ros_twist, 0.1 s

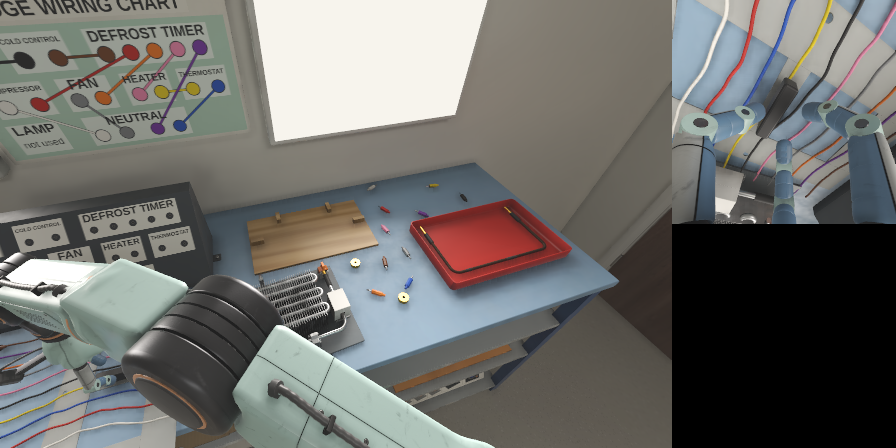R 405 526 42, 0 0 -100, 100 -1 0, 42, tips 0 -29 146, 25 14 147, -25 15 146. Base. Camera 54 185 633, 69 -22 -69, -30 -95 0

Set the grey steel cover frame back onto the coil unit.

twist: {linear: {x: 0.001, y: -0.001, z: -0.063}, angular: {x: 0.00, y: 0.00, z: 0.00}}
gripper: {position: 0.034}
thumb: {thumb_x: 0.000, thumb_y: 0.018, thumb_z: 0.000}
index: {index_x: -0.015, index_y: -0.009, index_z: 0.000}
middle: {middle_x: 0.014, middle_y: -0.007, middle_z: 0.000}
cmd_vel: {linear: {x: 0.000, y: 0.000}, angular: {z: 0.00}}
